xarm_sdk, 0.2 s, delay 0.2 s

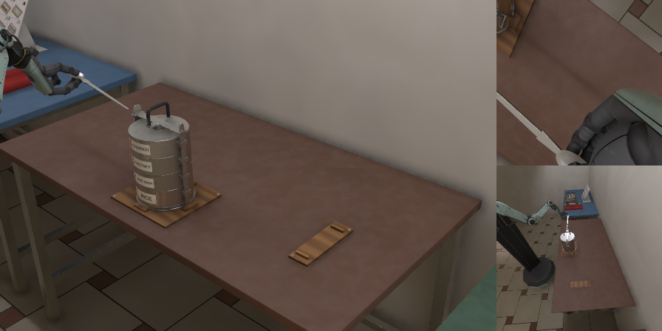R 273 684 279, 79 60 -15, -11 -10 -99, 2, tips 20 48 147, 30 71 150, 8 68 150, -13 51 67. Base. Camera 548 -1231 999, 12 86 -49, 99 -14 -2
arm.set_servo_cartesian([272.8, 684.1, 279.5, -98.6, -0.5, -52.8])
arm.set_gripper_position(18)
arm.move_thumb(20.2, 47.7, 147.3)
arm.move_index(29.8, 70.7, 149.5)
arm.move_middle(8.0, 67.8, 149.7)
arm.move_ring(-13.3, 51.2, 67.1)
base.move(0.0, 0.0, 0.0)

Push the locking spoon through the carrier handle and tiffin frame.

arm.set_servo_cartesian([266.3, 680.0, 203.9, -97.7, -16.8, -50.4])
arm.set_gripper_position(0)
arm.move_thumb(17.8, 56.8, 144.1)
arm.move_index(29.3, 66.0, 148.1)
arm.move_middle(7.6, 63.8, 147.3)
arm.move_ring(-13.3, 51.2, 67.0)
